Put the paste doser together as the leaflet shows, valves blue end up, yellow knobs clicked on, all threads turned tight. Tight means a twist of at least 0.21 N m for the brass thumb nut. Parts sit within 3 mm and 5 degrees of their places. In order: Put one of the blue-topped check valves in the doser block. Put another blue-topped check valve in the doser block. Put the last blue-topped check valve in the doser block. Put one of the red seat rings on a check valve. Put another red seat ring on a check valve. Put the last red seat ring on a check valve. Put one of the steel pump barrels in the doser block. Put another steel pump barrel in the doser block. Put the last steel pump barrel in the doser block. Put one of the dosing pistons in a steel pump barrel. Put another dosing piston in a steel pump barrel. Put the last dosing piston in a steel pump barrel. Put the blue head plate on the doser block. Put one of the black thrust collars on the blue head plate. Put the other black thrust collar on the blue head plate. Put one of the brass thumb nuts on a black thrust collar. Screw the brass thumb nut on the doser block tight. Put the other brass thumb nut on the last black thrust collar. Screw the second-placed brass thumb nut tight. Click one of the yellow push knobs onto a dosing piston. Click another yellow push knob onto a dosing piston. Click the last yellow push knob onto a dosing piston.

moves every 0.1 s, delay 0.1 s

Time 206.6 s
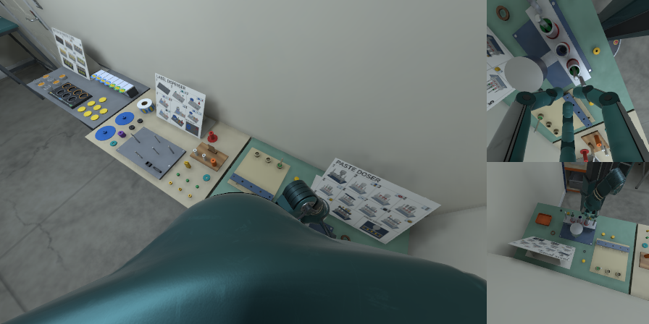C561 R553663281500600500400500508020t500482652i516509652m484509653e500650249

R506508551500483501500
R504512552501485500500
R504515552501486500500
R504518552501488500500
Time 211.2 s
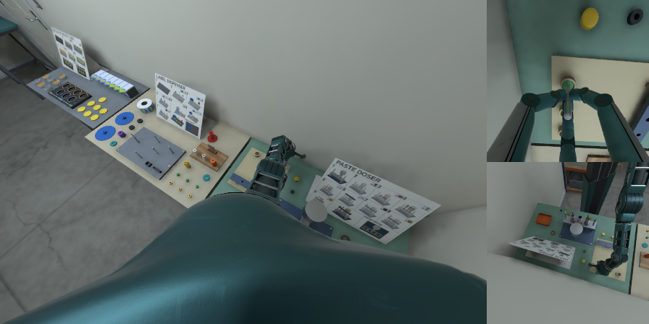C561 R557712368501600500416501446004t500489651i510506652m492504652e520623304

R501474492500499500500
R501470483
R501469472500500500500
R500471462500502501500
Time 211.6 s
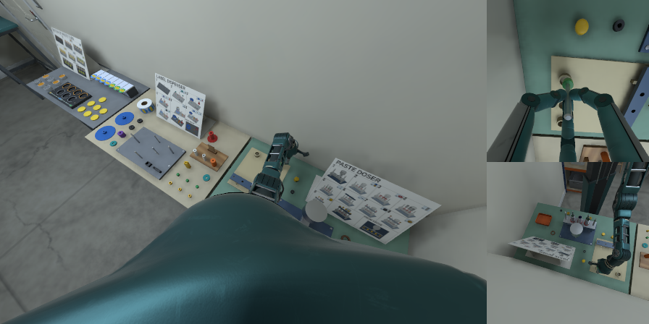C561 R557703366500600500416500446004t500489651i510506652m492504652e517632295

R500473456500503501500
R501475454499504500500
R501476453499505500500
R500478452499506500500
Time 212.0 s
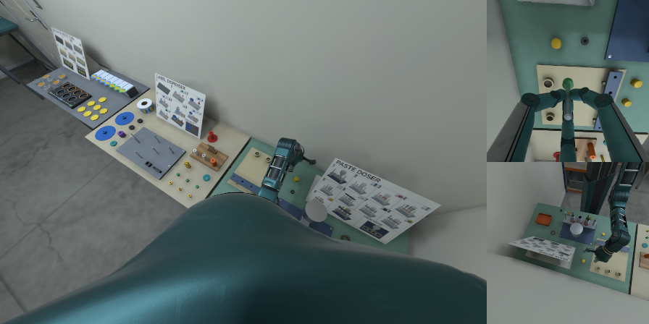C561 R557690349500600501414500449004t500489651i510506652m492504652e513642279

R500479451499506500500
R501480451499507501500
R502482450499508501500
R502483450499509500500
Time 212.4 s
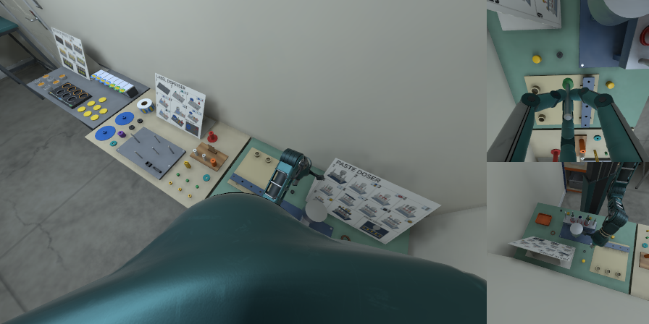C561 R557679325500600501409500457004t500489651i510506652m492504652e509647265

R502484450499510500500
R504485449499511500500
R505486449499511500500
R506487449499512500500
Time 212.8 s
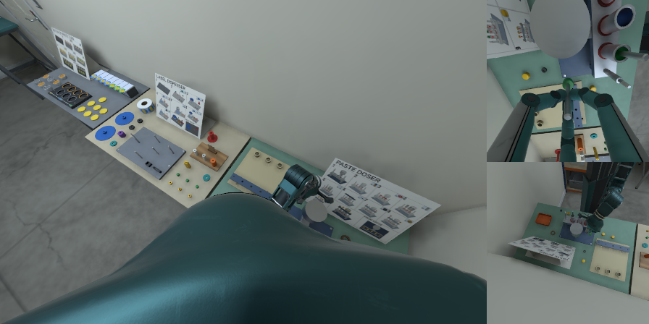C561 R557672302500600501404500471004t500489651i510506652m492504652e504649254

R509490448499512500500
R511492449499512500500
R512496454499512500500
R511501461499510500500
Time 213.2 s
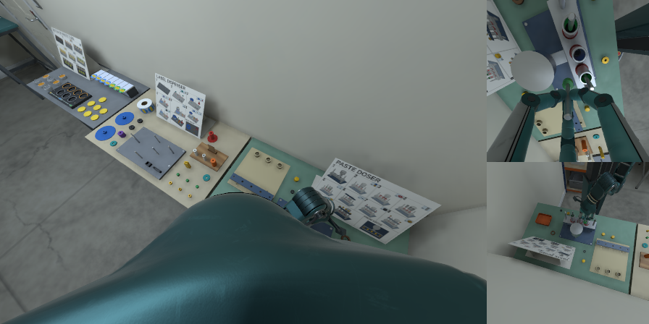C561 R560667280500600501401500488004t500489651i510506652m492504652e500650248

R509506474499507500500
R506508485499504500500
hold
R501502499
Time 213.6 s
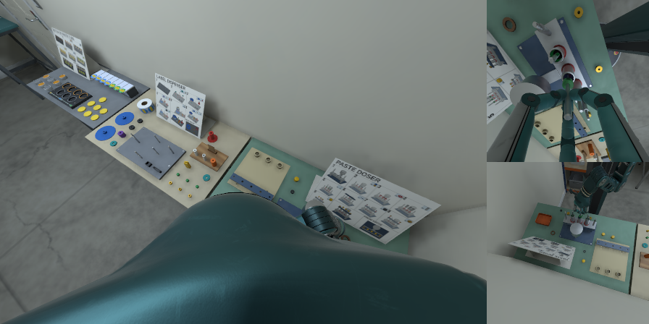C561 R564669267499600501400499499004t500489651i510506652m492504652e497650247

hold
hold
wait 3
R500501499
R500504499500500499500
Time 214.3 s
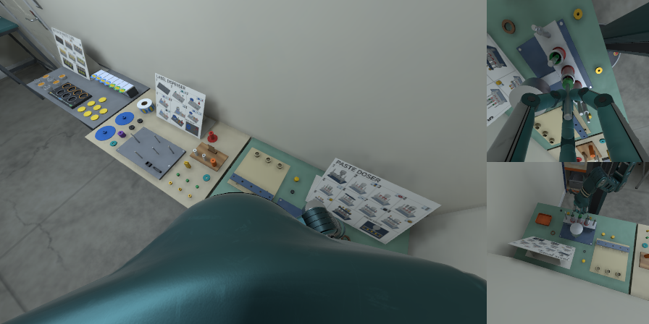C561 R564670267500600500400500499004t500489651i510506652m492504652e497650246

R500507499
R500509500
R500513500
R500517500
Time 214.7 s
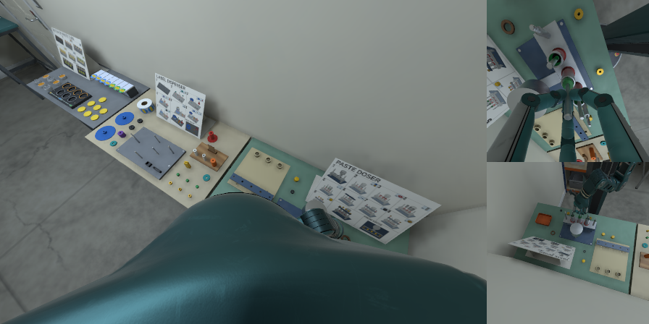C561 R564672267500600500400500499004t500489651i510506652m492504652e494650246

R499519501
R499520501
R500517500i484490490m515491490
R499512500i484490490m515491490
